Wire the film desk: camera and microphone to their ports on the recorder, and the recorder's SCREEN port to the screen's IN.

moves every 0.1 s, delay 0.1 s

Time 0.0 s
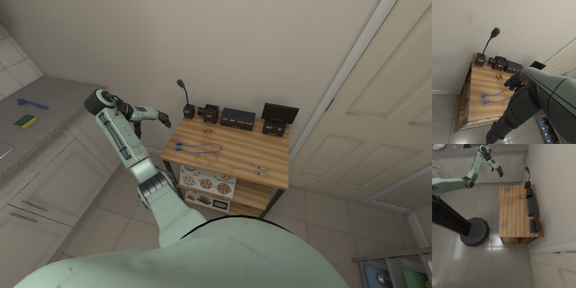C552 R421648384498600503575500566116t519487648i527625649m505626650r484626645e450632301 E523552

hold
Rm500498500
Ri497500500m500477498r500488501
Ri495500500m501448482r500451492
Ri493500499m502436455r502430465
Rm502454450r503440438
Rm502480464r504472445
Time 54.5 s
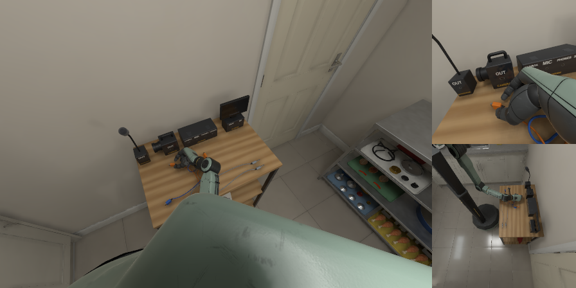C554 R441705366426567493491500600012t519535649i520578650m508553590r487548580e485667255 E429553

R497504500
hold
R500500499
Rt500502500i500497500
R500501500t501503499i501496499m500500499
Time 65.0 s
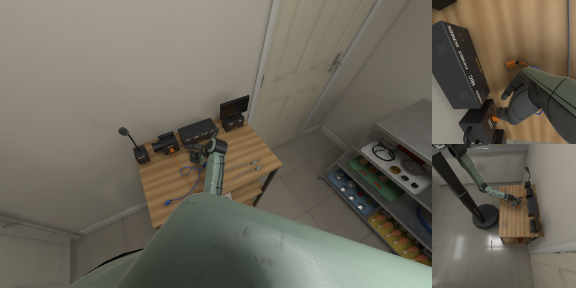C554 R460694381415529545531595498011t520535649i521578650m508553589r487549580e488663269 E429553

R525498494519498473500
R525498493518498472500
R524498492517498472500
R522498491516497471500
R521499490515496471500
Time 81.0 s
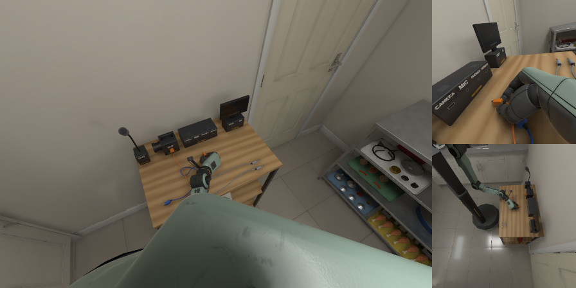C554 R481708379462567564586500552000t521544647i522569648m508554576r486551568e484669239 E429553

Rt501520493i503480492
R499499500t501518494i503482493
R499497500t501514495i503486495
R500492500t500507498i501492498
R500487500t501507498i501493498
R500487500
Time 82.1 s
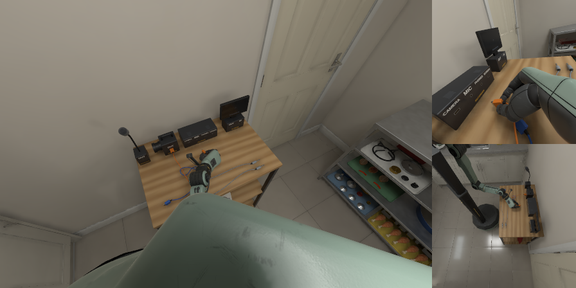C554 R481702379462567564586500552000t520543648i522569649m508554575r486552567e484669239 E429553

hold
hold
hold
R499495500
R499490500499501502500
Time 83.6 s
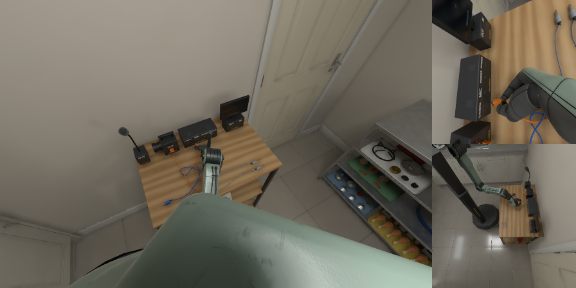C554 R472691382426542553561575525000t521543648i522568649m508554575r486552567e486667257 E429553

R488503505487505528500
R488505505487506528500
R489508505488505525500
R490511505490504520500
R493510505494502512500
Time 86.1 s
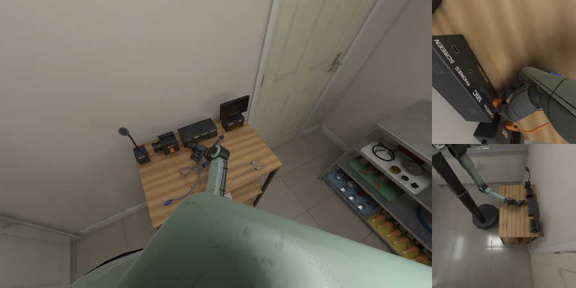C554 R460701391418509557509600498000t521543648i522569650m508554575r486552567e489662270 E429553

R497499505495501503500t504516494i503485494
R497498506496500503500t504519493i503482493
R497498505497500502500t505521492i504479491
R498499504t506523491i505476490
Rt506526489i505473488
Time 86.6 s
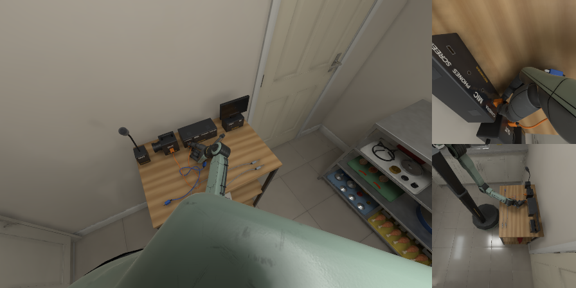C554 R459700392418509557504599490000t520544648i522569649m508555576r486552567e490661274 E429553

Ri499471487
Ri493471485
Rt509524490i501471486
Rt512525490i503473488
hold
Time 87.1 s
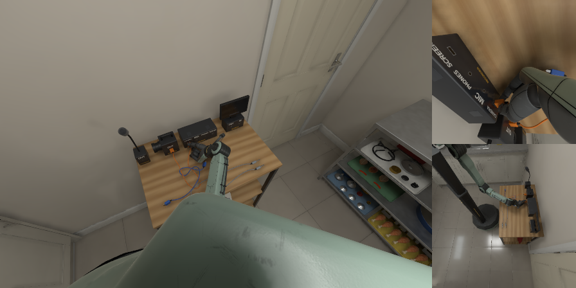C554 R459700392418509557504599489000t517545647i524569650m508555576r486552567e490661274 E429553

R497499502500500500500
R496500504498500501500
R496500505497500502500t513526489i505474488
R495499507498500502500
R494500508
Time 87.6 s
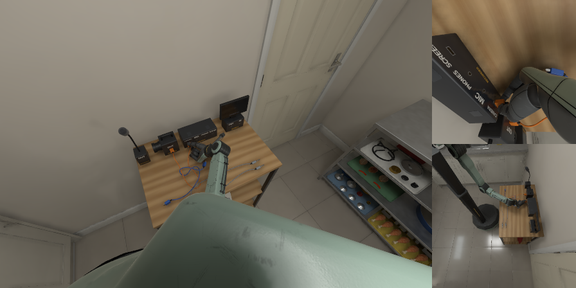C554 R459700393419509557503599487000t517545647i522569649m508555576r486552567e490660276 E429553

R494499508
R494499508500500501500
Rt505525489i505473488
R495499507500500500500
hold
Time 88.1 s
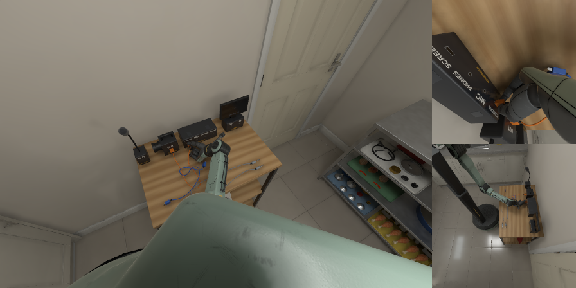C554 R459700394418509557501599486000t517545647i522569649m508555576r486552567e490659277 E429553

hold
hold
R498499499506499496500
R501499495511498493500
R501500495508499495500
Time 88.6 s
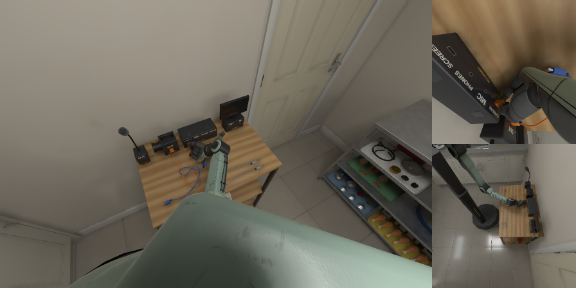C554 R459700393419509557504599489000t517545647i522569649m508555576r486552567e489660275 E429553

R501499495
hold
hold
Rt503520493i503480492
R501498496t501507498i501493498
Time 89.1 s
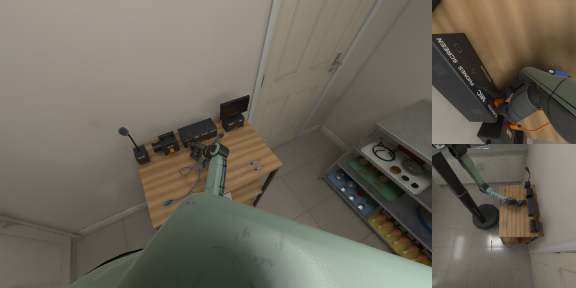C554 R459700392419509557508600496000t518544647i522569649m508555576r486552567e489661272 E429553

Rt500499500i500501500
R502497496t500501500i501500500
R504497497t500500499i500499500
R507498498i500499499
R510498499t500497500i500500499
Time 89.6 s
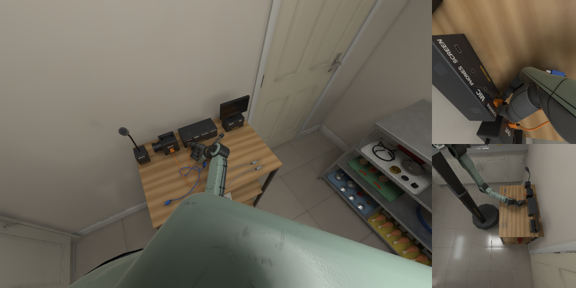C554 R460699392419509557508600496002t519543648i522572650m508555576r486552567e489662272 E429553

R513498499i500501499
R515497499
R516496499t500499500
R516493498499500499500t500498500m500500502r500498504
R517488498498500497500t500498501i499501501m500497506r500499506
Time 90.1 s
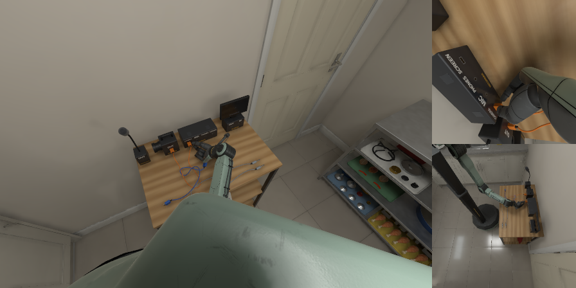C554 R467698391419509557508600496005t518540647i522573649m508555576r486552567e492661272 E429553

R520482499497501494500t501498501i499502501m500498510r500499506
R522478499495501491500t501498501m500499505r500499507
R521479499495501491500m500500503r500499506
R518481500496501493500m500500503r500499505
R512487500m500500503
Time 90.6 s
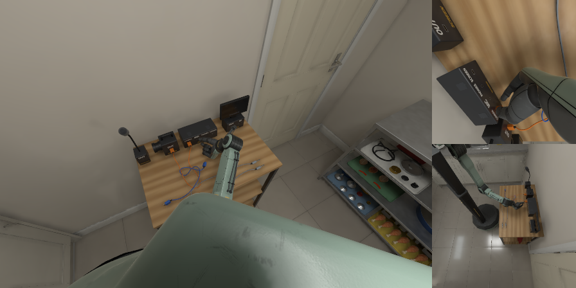C554 R479689390421523558520597489007t519537648i521575650m508552584r486549577e494660275 E429553

R507492500m500500503
Rm500500503
R501499500
hold
hold
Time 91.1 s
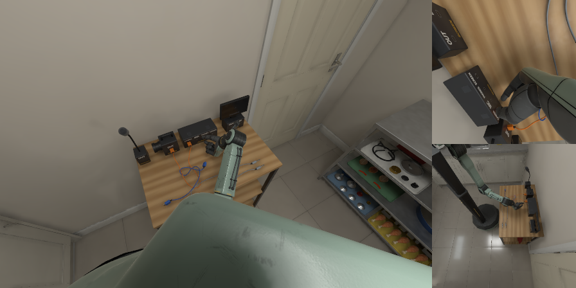C554 R482685390422526557523597487007t519537649i521575650m508552589r486549580e496659277 E429553

Ri500501500
Rt500495501i499508501
Rt499480503i498524503
Rt500463502i499537501
Rt501459498i500536497
Rt501469496i501526495
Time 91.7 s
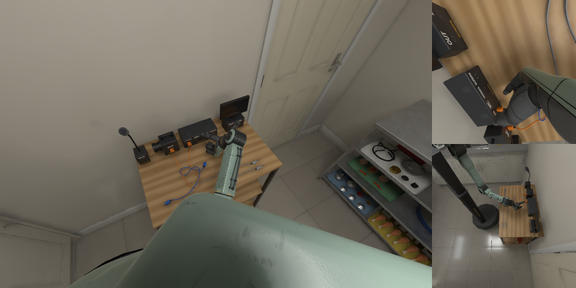C554 R482685390422526557523597487050t519510652i519606653m508552589r486549580e496659277 E429553

hold
hold
hold
hold
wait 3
R502499499t500502501i500498501
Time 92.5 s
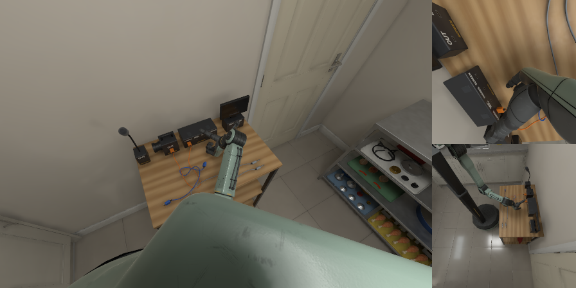C554 R482685390422526557523597487083t519487647i520625648m508552589r486549580e496659277 E429553

R505498499499500499500t500505501i499495501
R508498498498501498500
R511498497498501498500t500502501i499500500
R516498496497502497500t500503500i500501499
R520497496496502495500t500502500i500500499
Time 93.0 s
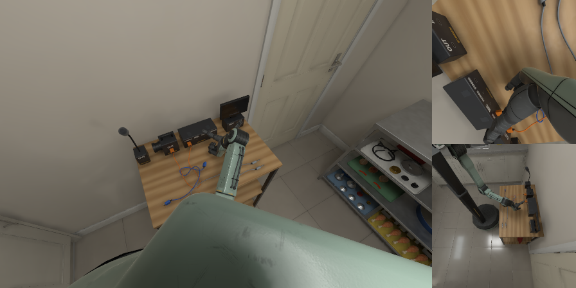C554 R487685389424530558525596484075t519491649i519618651m508552589r486549580e497658277 E429553

R524498495495503493500i500497500
R528500495494504491500t500502500i500496500
R531501494493505489500t500503499i500496500
R533502494493505487500t500504500i500496500
R534503493492506486500t500504500i500496500
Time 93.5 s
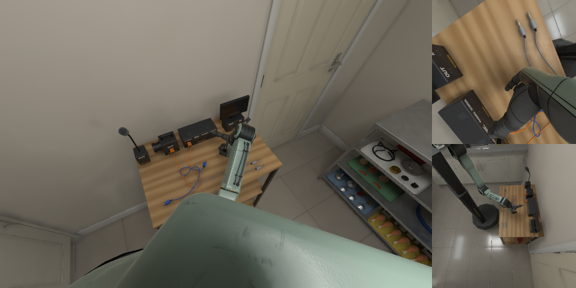C554 R503685386435548559539588472067t520496649i519613650m508552589r486549580e499657280 E429553

R534504493491508485500t500505500i500496500
R534504493490509484500i500496500
R533504492490508483500t500505500i500496500
R531504491490509483500t500504500i500496500
R530504491490510483500t500504500i500496500
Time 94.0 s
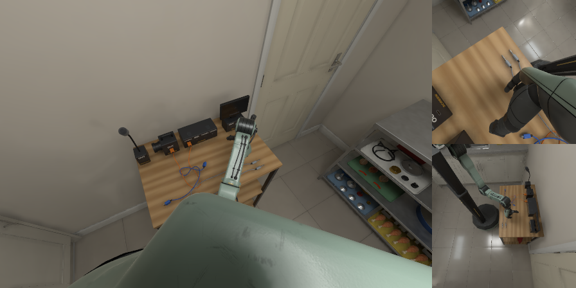C554 R523688381461573556556567451057t520503649i519607650m508552589r486549580e500654284 E429553

R528504490490510483500t500504500i500496500
R526504489490510483500t500505500i500496499
R524505488490510483500i500496496
R521507486489509483500t500504498i500495492
R519510484489510483500t500504496i500496492
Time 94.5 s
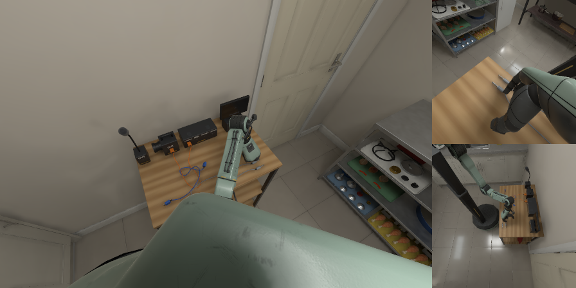C554 R539692375496590544561537430047t520509649i520599647m508552589r486549580e499652288 E429553

R516512483489510484500t500505493i501496492
R512515483490509487500t500504493i502496492
R508516484492508490500t500504492i501496492
R505517485494506493500t501505490i501496493
R503516487495505495500t501505491i501496496
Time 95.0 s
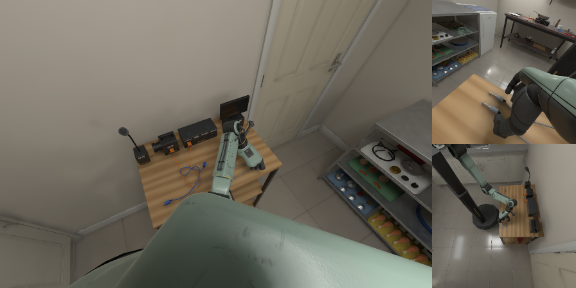C554 R548699365524594526554509416036t520517638i521591634m508552589r486549580e496651290 E429553

R502514489495504496500t502505492i501496498
R501511492497503498500t501504495i500496499
R500508494498503499500t501504498i501496500
R500506494t500504499i500495500
R500504496499501500500i500496500
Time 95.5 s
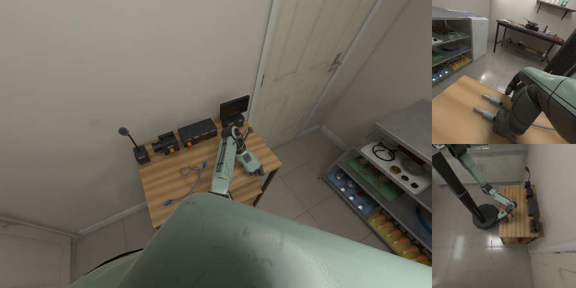C554 R549706359530594518549501413025t522525629i523585631m508552589r486549580e496651290 E429553

R500503497499501500500t500503500i500495500
R500502498t500504500i500496500
Rt500504500
Rt500504500i500498500
Rt500504500
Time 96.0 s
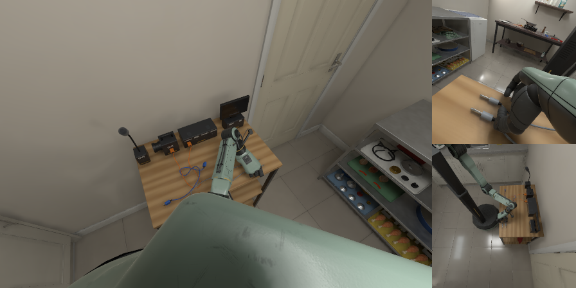C554 R549707358530594517548500412016t522530629i523579631m508552589r486549580e496651290 E429553

hold
Rt500501499i500498499
R500501500t501500500i500500499
R502503501i500499500
R504506501t500502499i500497499m500500499r500500498
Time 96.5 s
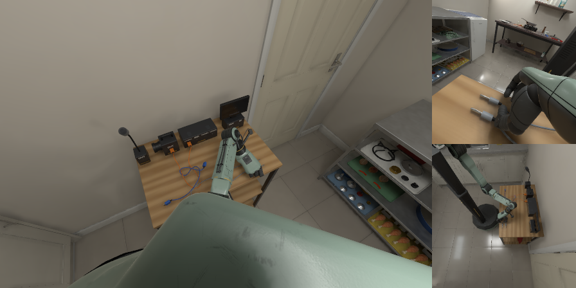C554 R549707358530594517548500412013t522533628i523577630m508552589r486549580e496651290 E429553

R503510501t500501500i500501500m500500501r501500500
R503512501500499500500
R506508503i500502501r500500501
R509503505
R509501505
